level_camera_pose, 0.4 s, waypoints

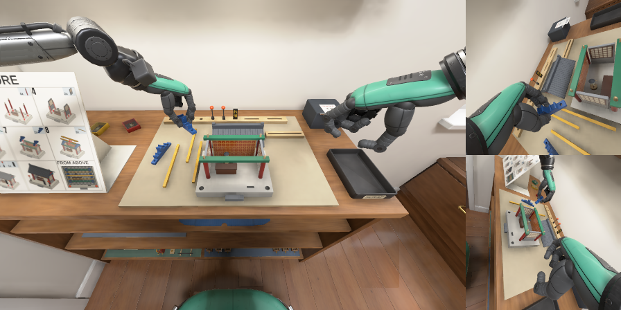R 219 202 222, -1 100 1, -77 -1 64, 17, tips 17 25 107, 17 70 108, 6 44 74, -10 40 66, -21 39 59. L -138 250 363, -1 100 1, -66 0 -75, 9, tips 15 -36 124, 24 -59 125, 7 -61 125, -10 -43 56, -22 -42 51. Base. Head 0 33. Camera 390, 0 73 68, 100 0 0
R555550305499600501423499564017t500500500i500500500m500500500r500500500l500500500 L465563341499600501434500425009t500500500i500500500m500500500r500500500l500500500 B500500500 E500500

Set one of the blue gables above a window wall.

L472558334500600501415501448000t503485495i498508497m499507497l501501501
